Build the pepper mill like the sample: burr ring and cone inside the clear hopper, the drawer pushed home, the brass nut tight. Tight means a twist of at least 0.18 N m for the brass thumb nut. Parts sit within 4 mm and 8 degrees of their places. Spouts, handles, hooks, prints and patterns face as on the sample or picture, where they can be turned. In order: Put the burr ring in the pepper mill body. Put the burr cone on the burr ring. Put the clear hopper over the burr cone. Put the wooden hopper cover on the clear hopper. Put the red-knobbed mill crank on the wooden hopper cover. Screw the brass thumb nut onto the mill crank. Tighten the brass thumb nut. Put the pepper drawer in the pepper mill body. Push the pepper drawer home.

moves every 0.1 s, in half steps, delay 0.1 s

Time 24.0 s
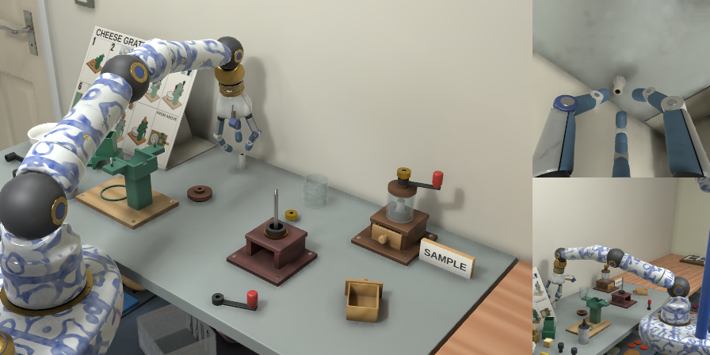C528 R484692656507599515413499548037t500473646i523513647m477513647e431623582

hold
hold
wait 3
R508516497
R513532497t500502500i497498500m503499500
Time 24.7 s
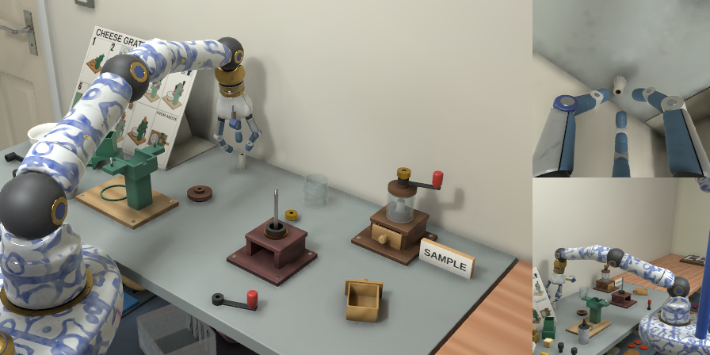C528 R484692656507599515413499548037t500473646i523513647m477513647e431623582

R510538498t500504500i495497500m504497500
R504532497t500504500m504497500
R501520498t500504500i495497500m505497500
Rt500504500i495497500m505498500
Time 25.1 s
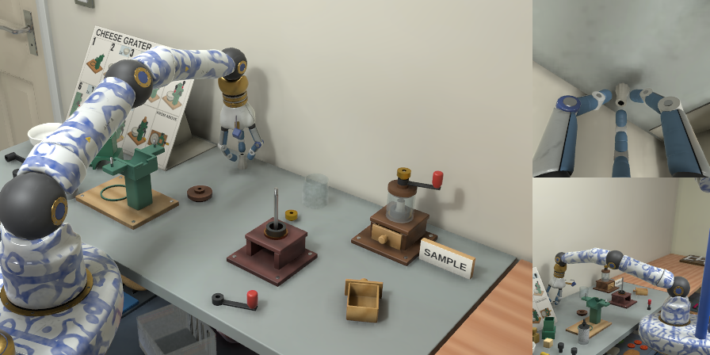C528 R486699655507599515413499548029t500477646i519511647m481511647e433626582

Rt500504500i495497500m505498500
Rt500504501i495497500m505497500
Rt500504501i495497500m505497500
Rt500505500i495497500m505497500
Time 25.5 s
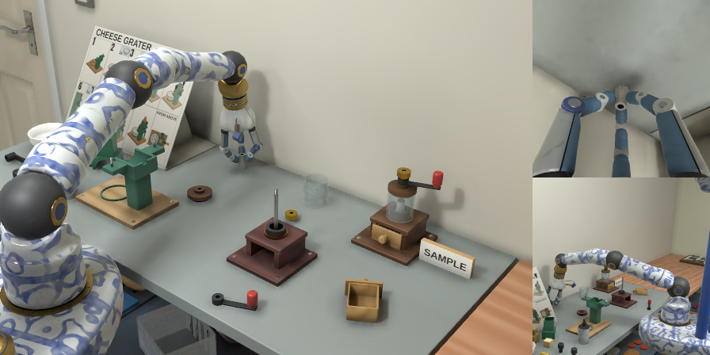C528 R486700655507599515413499548017t500481647i513508647m486508647e433626582

Rt500506499i499499499m501500499
Rt500504498i494497497m505497497
Rt500508496i488493493m512493493
Rt500512493i482490489m518490489
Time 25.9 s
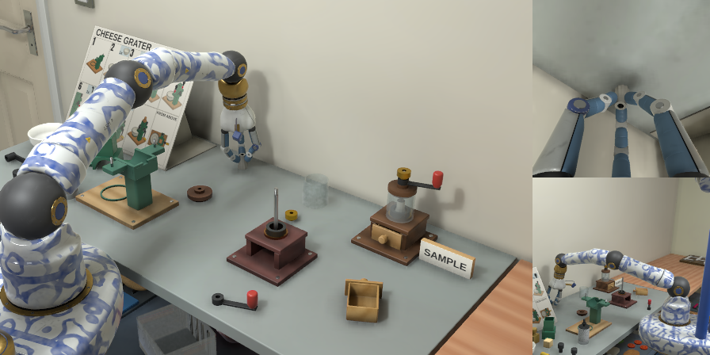C528 R486700655507599515413499548013t500485647i512507647m487507647e433626582

Rt500513493i482490488m518490489
hold
Rt500512494
Ri483491489
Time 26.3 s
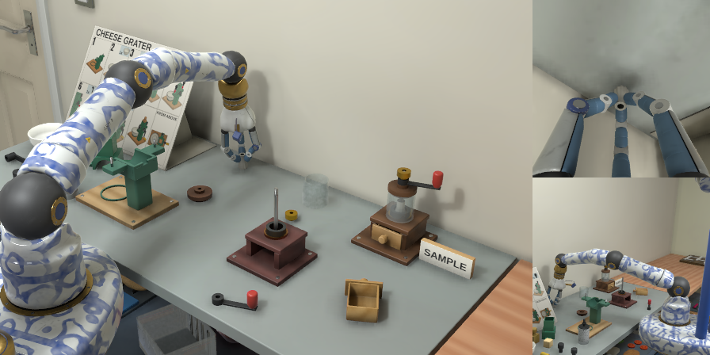C528 R486700655507599515413499548010t500486646i511506647m489507646e433626582

hold
hold
R500480500
R500460496
R504440484
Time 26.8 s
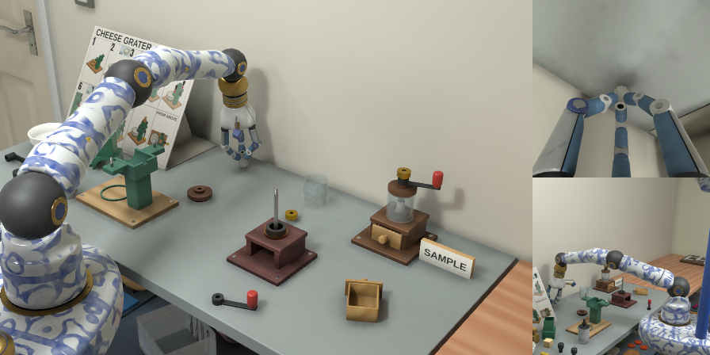C528 R486697655508599515413499548010t500486646i511506647m489507646e433626582

R507428468499500502500e487452485
R512426445e481432475
R514428427497502501500
R517434412
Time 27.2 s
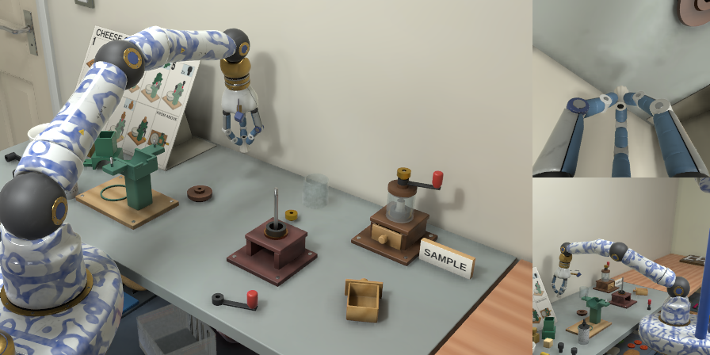C528 R488683646507599515413499548010t500486646i511506647m489507646e430615578

R520444407496500503500
R522450403496500503500
R520454403
R518458402495500502500i482492489m518491489
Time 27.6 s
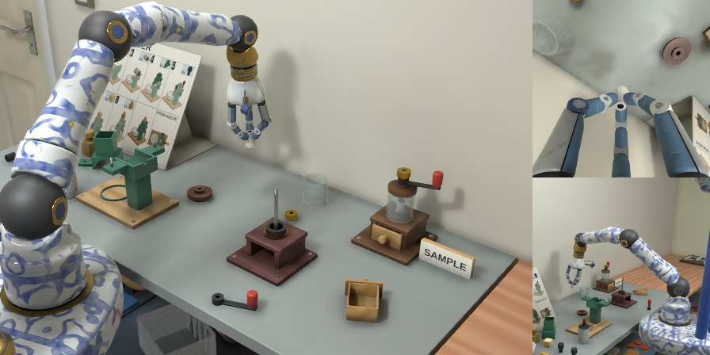C528 R492671626506599514413498549010t500486646i511506647m489507646e427598568

R519462400e493456456
R522466397495502502500
R521468396
R521470396496500503500
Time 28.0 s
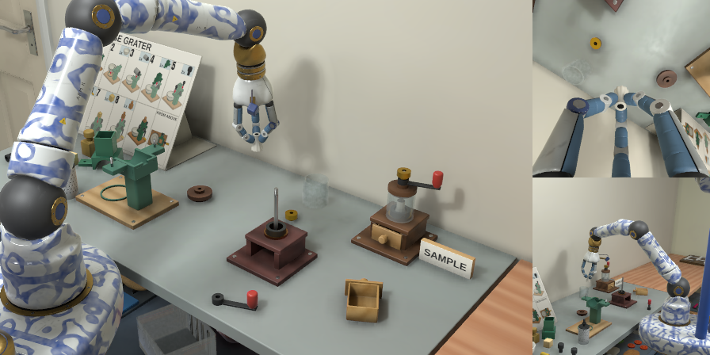C528 R495664605505599512413499549010t500486646i511506647m489507646e425587557

R522472394496500503500
R522476394495500502500
R521478396495500502500
R521482396e501482462
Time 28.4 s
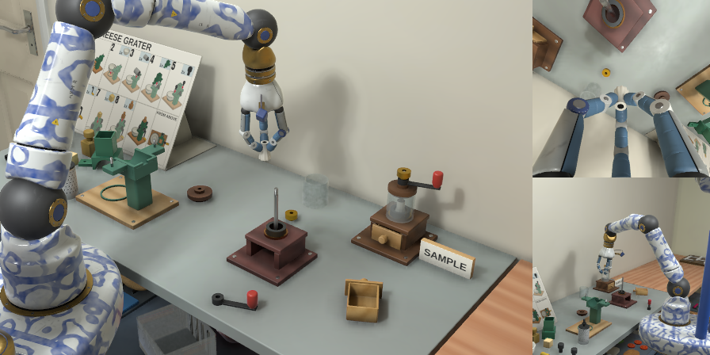C528 R500658582504599510413499549010t500486646i511506647m489507646e425579546

R521484396497502501500
R517492408
R516498423497500501500
R513508448
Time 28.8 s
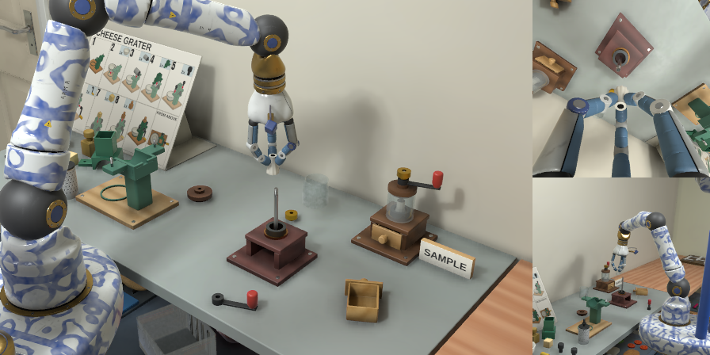C528 R503656561503600509413498550010t500486646i511506647m489507646e425576537

R505514471497500501500
R502512487
hold
hold
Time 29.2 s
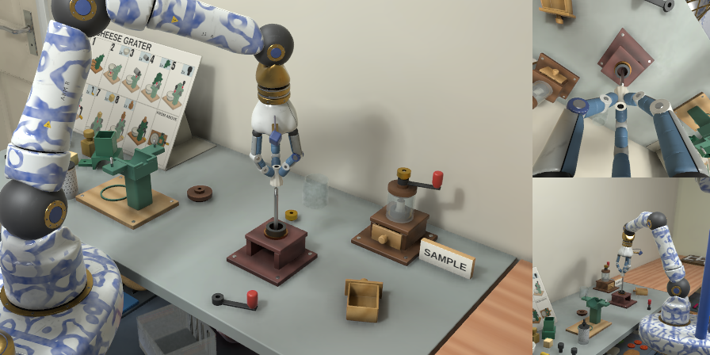C528 R505658556503600508413499549010t500486646i511506647m489507646e426575535

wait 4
R500502500t500511494i482492489m518492489
R499506497501500498500
R500508496
R499510497
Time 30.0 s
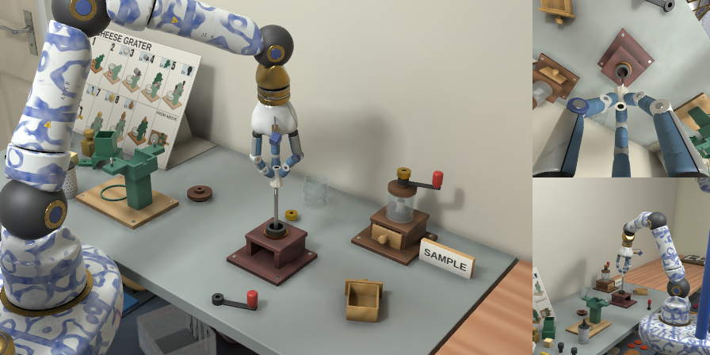C528 R505659556503600508413499549010t500486646i511506647m489507646e426575535

R500510500
R500510500
R500510500
R500510500
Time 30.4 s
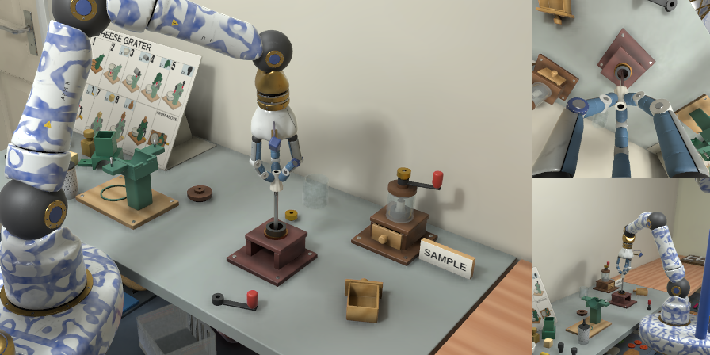C528 R505661555503600508413499549010t500486646i511506647m489507646e427575535

R500510500
R498510499
R500510500
R500510500
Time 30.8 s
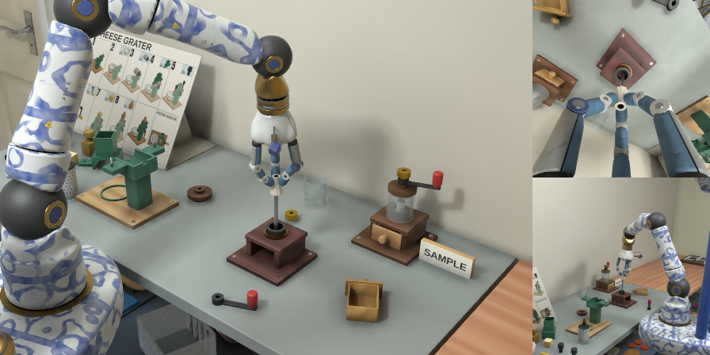C528 R504664555503600508413499549010t500486646i511506647m489507646e427576536

R500508500
hold
hold
hold
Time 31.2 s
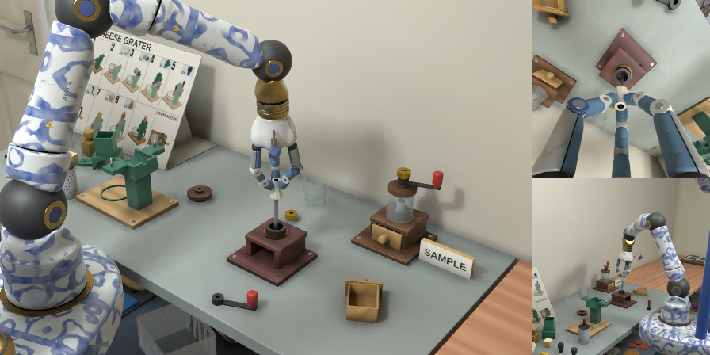C528 R504665555504600508413499549010t500486646i511506647m489507646e428576536

R501516498t500511495i481493489
R501536498
R500552500e513512520
R500560500e515514523
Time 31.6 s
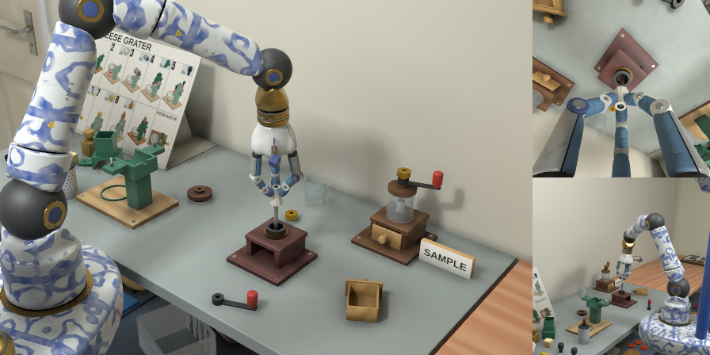C528 R505669555503600508413499549010t500486646i510507647m489507646e429577537

R498556499e515514519
R501548498
R499538497
R500528500
